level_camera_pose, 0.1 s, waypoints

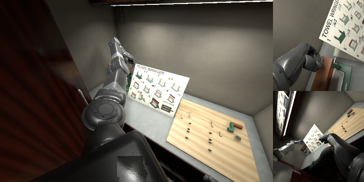R 197 409 -10, -68 -6 73, 73 -3 68, 96, tips 15 -12 123, 21 106 124, 4 106 125, -13 107 122, -28 104 102. L -56 378 754, 1 100 2, -97 2 -24, 13, tips 17 -27 125, 16 -65 125, 6 -45 62, -10 -43 56, -22 -42 51. Base. Head 63 41. Camera 590, 0 66 75, 100 0 0
R549602247432494573573497568096t500500500i500500500m500500500r500500500l500500500 L486594438501600502403502476013t500500500i500500500m500500500r500500500l500500500 B500500500 E500500

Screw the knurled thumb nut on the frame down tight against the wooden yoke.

L486595438501600501403501476019t499504500i500496500l501501500 B500500501 E497500
